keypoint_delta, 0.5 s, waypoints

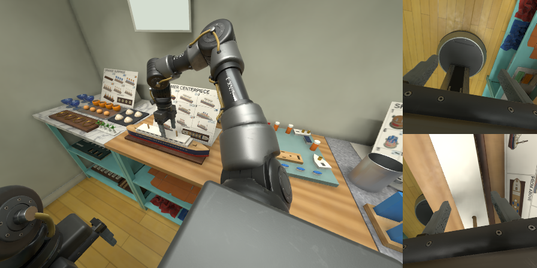R -165 379 565, 0 100 0, 41 0 91, 75. L -228 363 51, 0 100 0, 45 0 89, 110. Base. Head -63 35. Camera 490, 0 58 81, 100 0 0

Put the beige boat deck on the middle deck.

R689493459503500499496500502 L501500500500499500500499500 B500500500
